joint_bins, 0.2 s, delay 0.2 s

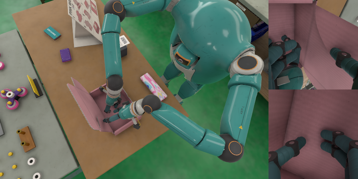R joints 116 32 -106 79 -83 54 45, 571 -2 823, 19 8 -98, -89 -42 -20, 24, tips 0 -21 146, 12 20 147, -12 20 146. L joints 87 58 -62 108 -123 60 78, 602 72 940, 57 -35 -74, 82 17 55, 56, tips 0 38 146, 12 -36 147, -12 -36 146. Torso joints 432. Base. Camera 653 271 1678, -26 -32 -91, -84 54 5

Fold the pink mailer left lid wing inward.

128 128 128 128 128 128 128 65 128 128 128 128 128 128 128 128 128 117 145 136 140 153 116 116 121 128 127 128 128 128 128 128 128 128 128 128 128 128
